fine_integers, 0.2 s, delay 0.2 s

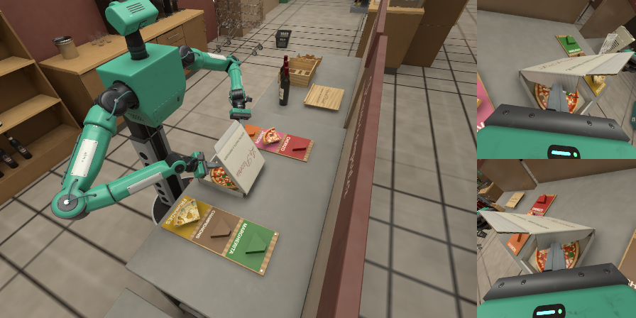R 472 -143 204, 46 70 -55, 63 -69 -35, 0. L 476 137 205, 45 -70 -55, -64 -68 35, 0. Base. Camera 916 -741 984, -34 62 -71, 90 43 -5
47151,-14268,20439,-22387,-6408,-9525,0,47557,13697,20548,22286,-6591,9429,0,0,0,0

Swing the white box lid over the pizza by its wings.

43843,-13969,18526,-22721,-5835,-7847,5,44239,13417,18744,22604,-6018,7776,36,-5,1,0
